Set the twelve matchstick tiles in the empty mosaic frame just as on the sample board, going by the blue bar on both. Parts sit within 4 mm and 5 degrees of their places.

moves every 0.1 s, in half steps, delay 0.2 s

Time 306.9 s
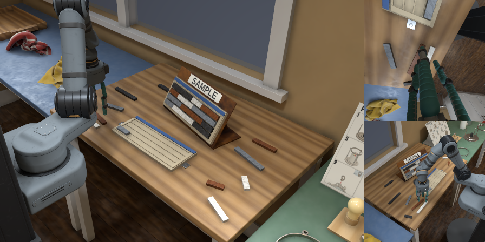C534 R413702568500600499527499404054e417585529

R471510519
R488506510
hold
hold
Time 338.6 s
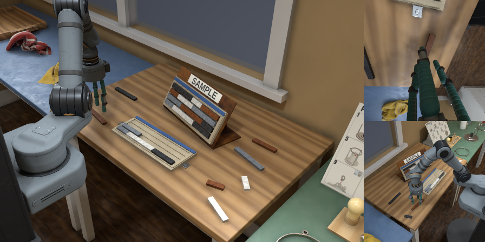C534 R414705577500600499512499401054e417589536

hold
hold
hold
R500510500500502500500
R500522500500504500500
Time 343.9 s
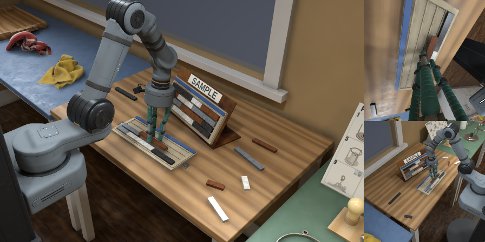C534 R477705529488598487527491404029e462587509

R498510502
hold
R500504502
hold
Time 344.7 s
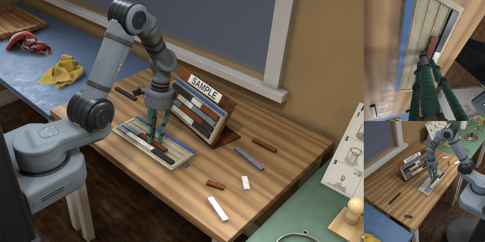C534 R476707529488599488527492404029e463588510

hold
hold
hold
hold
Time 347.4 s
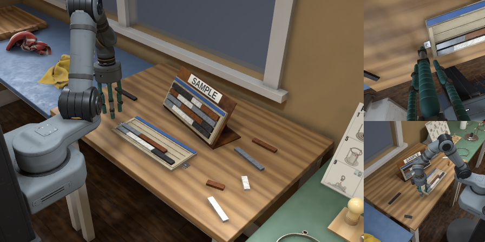C534 R430701566502600492597496475053e427586529

R445502545504464501500
R443502545502464502500
R445500545502466502500
R445500545502466502500
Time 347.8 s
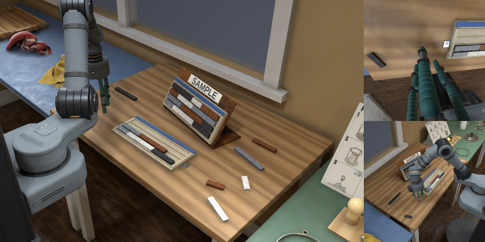C534 R417701575503600494600497503053e419589535

R445500545505464503500
R445500545505464503500
R445500545503464504500
R443502545503464504500
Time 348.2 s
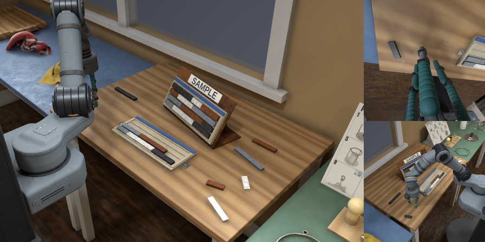C534 R405701585503600497595498530053e412593540

R445504545502466502500
R452510539502470502500
R459516534503474504500
R468516526503480504500
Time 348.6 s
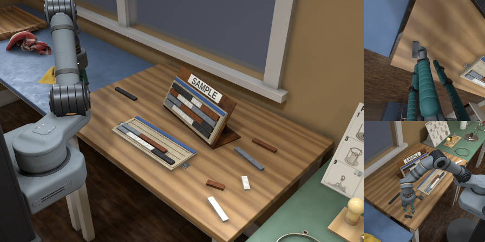C534 R393702594502600499584499554053e404598546

R480512516502488502500
R489506508502494500500
hold
hold
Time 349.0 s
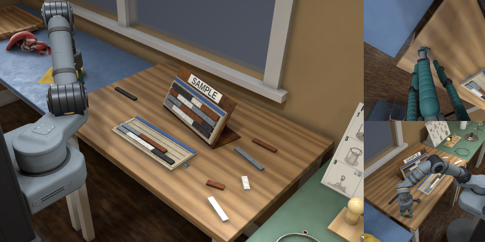C534 R388705598501600500578500563053e401602549

hold
hold
hold
hold
R502510498498502502500
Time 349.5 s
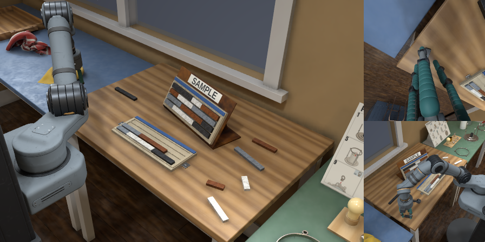C534 R388705598501600500578499563053e401602549

R501522494
R499526496500502500500
R498522498
R498516500
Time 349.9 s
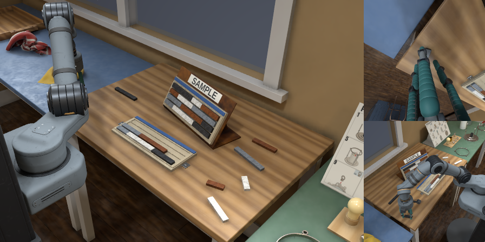C534 R388709598500600500579500562053e401603550

R500510500
R500506500
hold
R500500500
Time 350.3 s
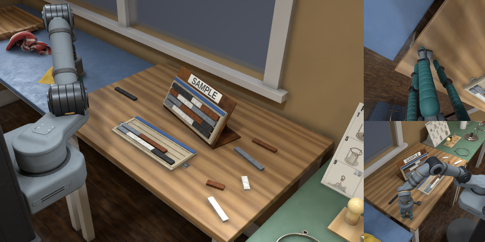C534 R388711598500600500579500561053e401604551

R500500500500500500466
hold
hold
hold
hold
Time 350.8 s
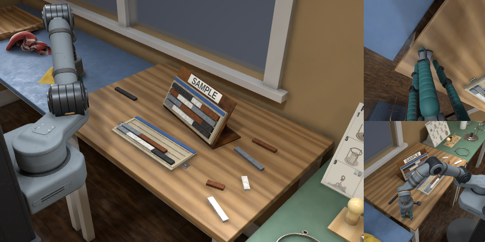C534 R388711598500600500579500561044e401604551

hold
hold
hold
hold
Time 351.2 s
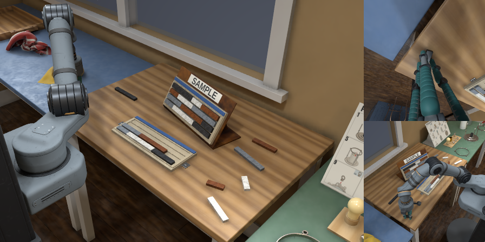C534 R388711598500600500579500561030e401604551

hold
R500484500
R502468500
R512456490500506500500
R525456479500514500500
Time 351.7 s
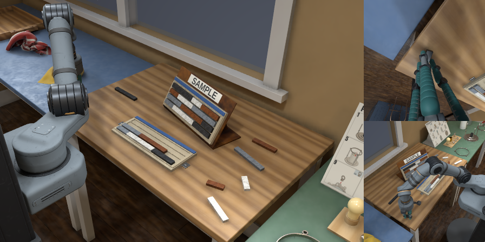C534 R388708598500600500579500562029e401603550

R539468469500520498500
R551486458497526496500
R558496451496530499500
R565500445496534499500
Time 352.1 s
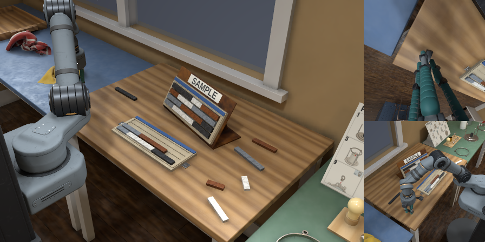C534 R396701591501600500587499549029e407595543

R569500443497536496500
R567500443497536496500
R565498444495536497500
R567500445496536499500
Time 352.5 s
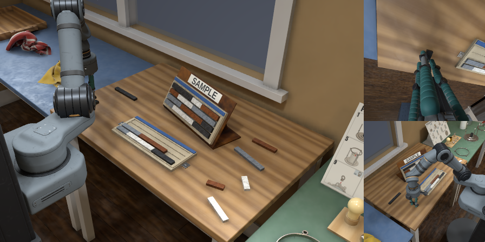C534 R409701581502600498596498527029e414591537

R567500445496534499500
R567500443496534499500
R567500443495536497500
R567500443495536497500
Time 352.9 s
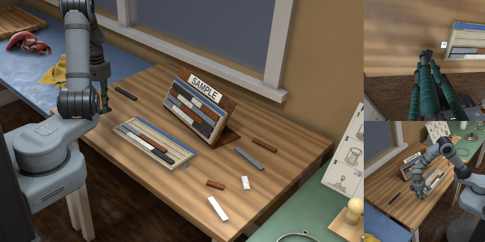C534 R426701567502600495600498497029e425586528

R567498445496534499500
R567498443496534499500
R565500444496536499500
R565500445496536499500
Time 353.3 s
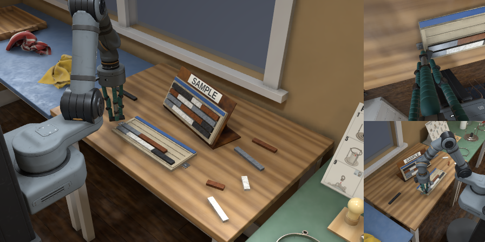C534 R439701556502600492596496473029e432584523

R565500445496536499500
R565500444496534499500
R565500445496534499500
R565500445496536501500
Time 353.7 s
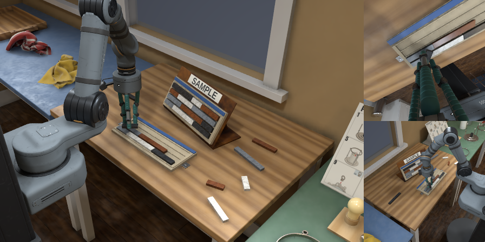C534 R456701542499599489583495445029e444582514

R567500445496536501500
R567500443496534499500
R565500444496534499500
R565500445496536501500
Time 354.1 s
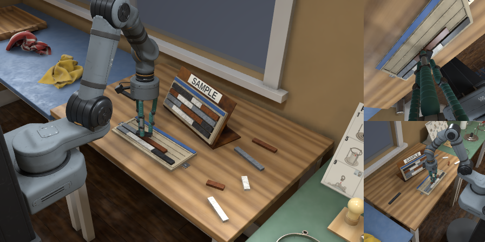C534 R471701530495599487565494425029e454583507

R565502445498536500500
R566504447498534500500
R559510453496530501500
R549516459496526501500
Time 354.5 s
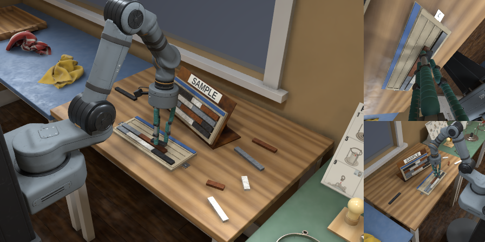C534 R486701518490599487542493410029e465584500

R535516469498520498500
R523510480500512498500
R510504490500506498500
R504502499
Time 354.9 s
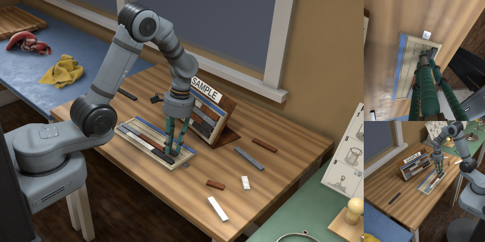C534 R494704511487598487528491405029e471587497

hold
hold
hold
hold
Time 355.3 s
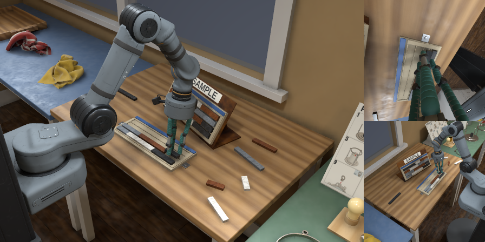C534 R495705510488598487527491404029e472587497

hold
R498500502
R499502504
R499506504
R500508502
R500508500
R500508500
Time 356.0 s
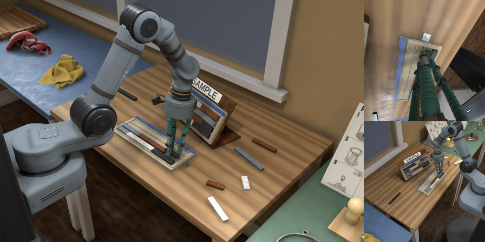C534 R495706511488598487527491404029e473588498

R500508502
hold
hold
hold
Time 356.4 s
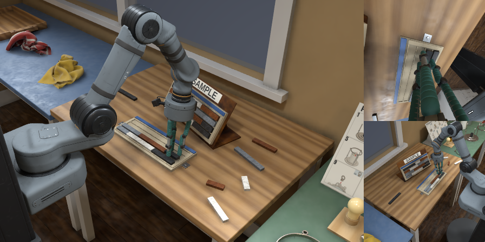C534 R495707511488598487527491404029e474589498

R500500500500500500511
hold
hold
hold
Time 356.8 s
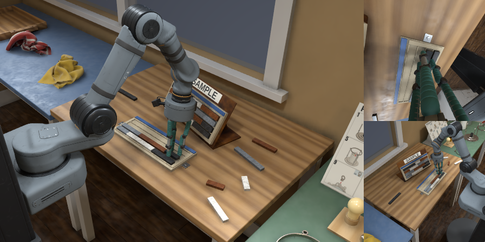C534 R495708511488598487527491404033e474589499

hold
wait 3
R500484498500500500505
R502470498500498500514
R514470487502496500500e495488470
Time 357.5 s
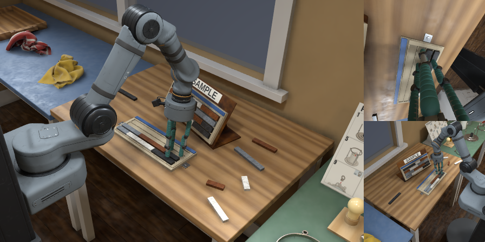C534 R495707511488598487527491404040e473588498

R526476475504494497500
R543486458506490497500
R555496445506484497500
R566502437505482495500
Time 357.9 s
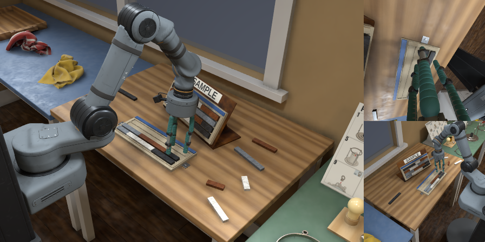C534 R499701508490599489531493405054e473586490

R571502430507482495500
R572502428509480494500
R573504430509480492500
R566510435507482495500
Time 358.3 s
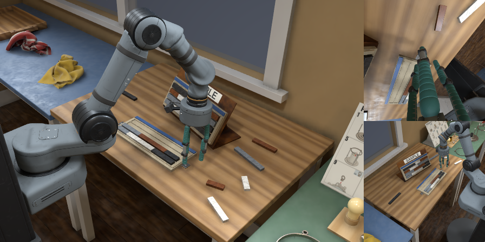C534 R514701493494600493543496410054e479587479

R555516445507486495500
R542516460505490495500
R526510475504492497500
R512504490
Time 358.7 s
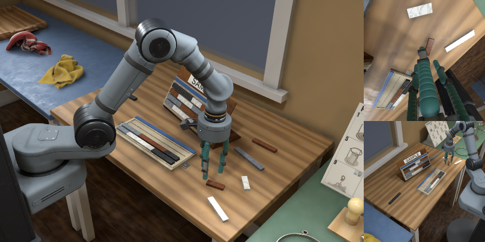C534 R527704480499600499554500416054e486590469

R504502497
hold
hold
hold
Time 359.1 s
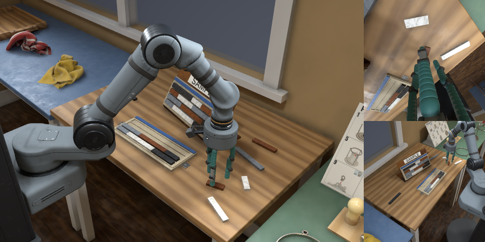C534 R530705477500600500557500418054e487591468

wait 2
R500512502500498500500
R501522504500496500500
R501526504
R500522502
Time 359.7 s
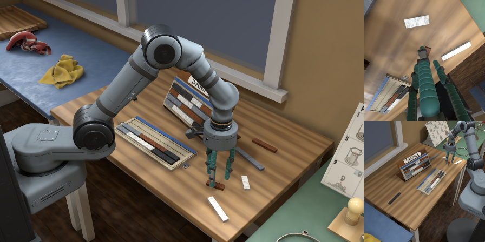C534 R530706478500600500557500418054e488592468

R500516500
R502510498
hold
hold
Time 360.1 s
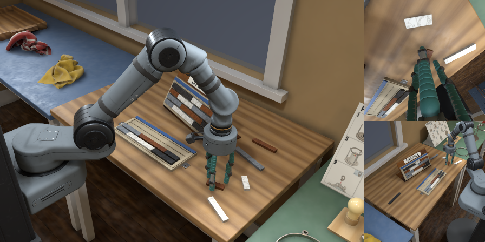C534 R530711478500600500558500419054e491594469

hold
R500500500500500500465
hold
hold
hold
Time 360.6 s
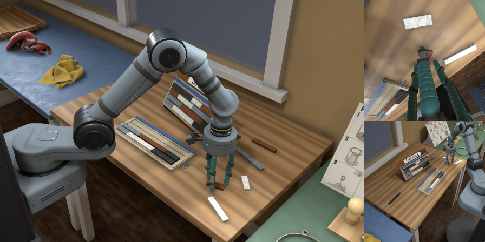C534 R530711478500600500558500419053e491594469

hold
hold
hold
hold
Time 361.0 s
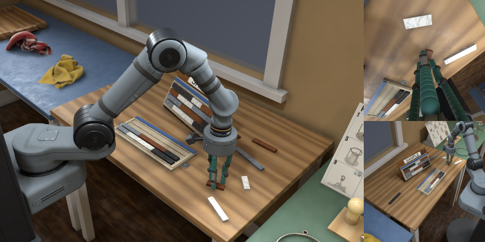C534 R530711478500600500558500419030e491594469

hold
hold
R500484500
R498468502
R486458515500502500500
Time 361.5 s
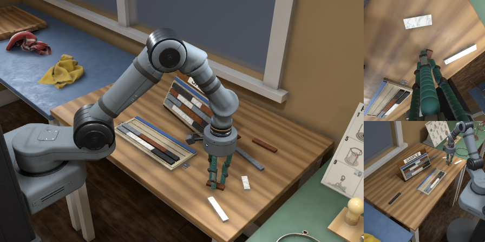C534 R530711478499600500558500419029e491594469

R473456529498504500500
R459470544496504501500
R448488558496506503500
R437498568496508503500
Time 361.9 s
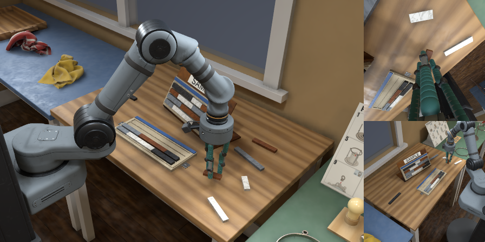C534 R525701484500600499556499417029e482588472

R430500576494510503500
R429500578494510503500
R429500578497510505500
R431500578497510505500
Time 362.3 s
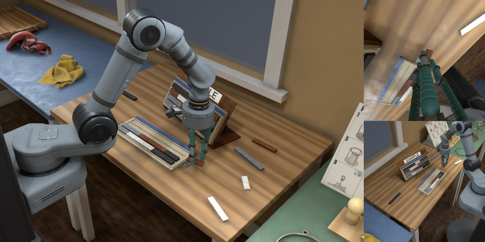C534 R510701500498600495550497413029e474585484

R428500576497510505500
R429500578496508503500
R429500578496508503500
R428498576497510505500
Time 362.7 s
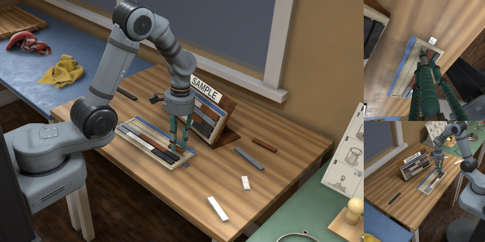C534 R494701517495600492543495410029e466584496

R431500578497510505500
R431500578496510503500
R429500578498510502500
R429502578499510504500
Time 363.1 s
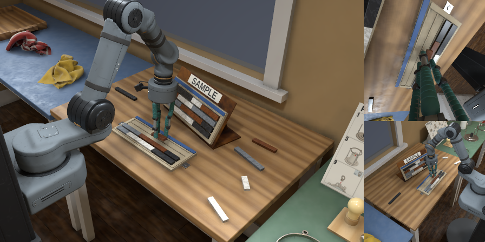C534 R478701534492599489536493407029e459585509

R430504576497508505500
R438512570498508502500
R446518561498508502500
R461514544
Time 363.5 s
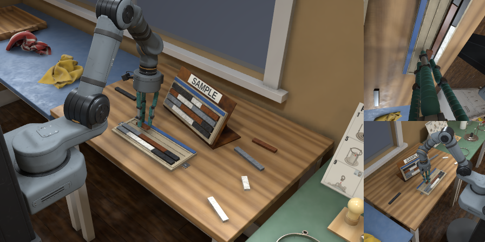C534 R464702549489599487531491405029e453587519

R476510527500504502500
R490506512
hold
R500500500
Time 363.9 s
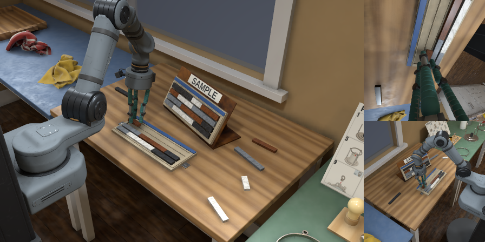C534 R456705558488598487527491404029e448591528

hold
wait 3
R498498498
R493500497502500500500
R494504499
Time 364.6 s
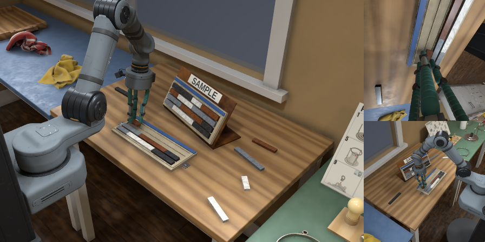C534 R456705558487598487527491404029e448591528

R498508500
R500510502
R500510500
R500506500
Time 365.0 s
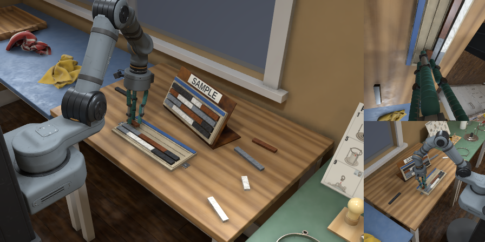C534 R455706558488598488527492404029e448591528

R500504500
hold
hold
hold
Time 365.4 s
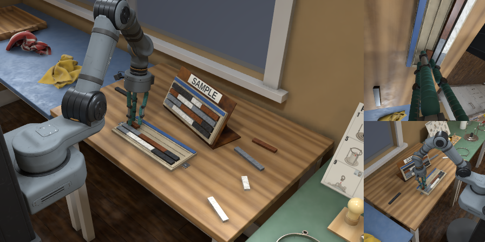C534 R455707558488598488527492404029e448592529

R500500500500500500511
hold
hold
hold
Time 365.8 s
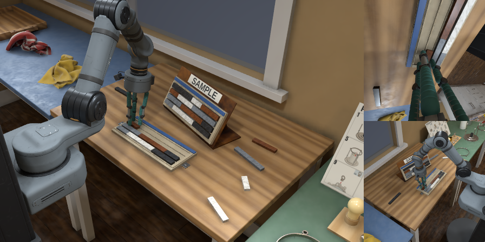C534 R455708558488598488527492404037e448592529

hold
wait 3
R500484500500500500505
R502470498500500500514
R510468486
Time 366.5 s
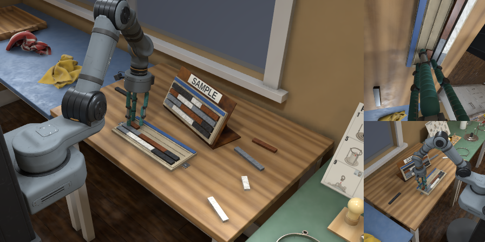C534 R455706558488598488527492404041e448591528

R521474470500502498500
R536486451502504498500
R545496435502506498500
R551500424502508498500
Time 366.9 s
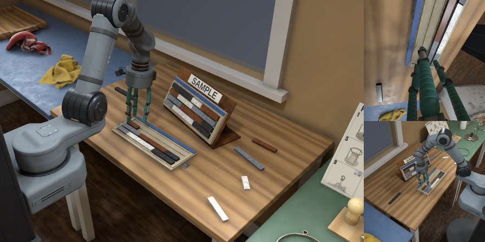C534 R460701552489599489526492404054e449587521

R556500419502508498500
R558500416502508498500
R560500414502508498500e537492436
R560500414502510498500
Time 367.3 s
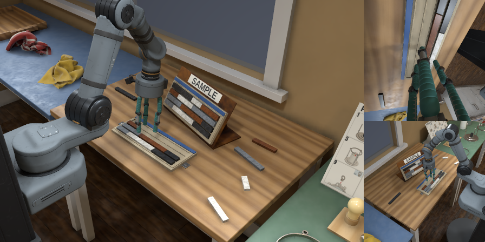C534 R470701536490599492520494402054e454584511

R558500414502510498500
R558500416500508498500
R558500416499508496500
R560500416501508496500
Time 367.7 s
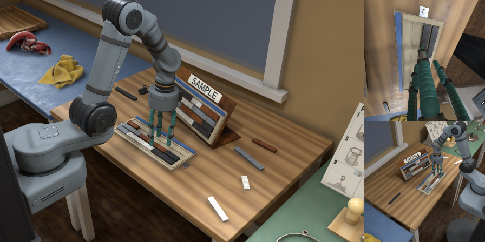C534 R485701515491599494512495401054e464582494

R558500416501508496500
R560500416501508496500
R560500416501508496500
R560500416501508496500
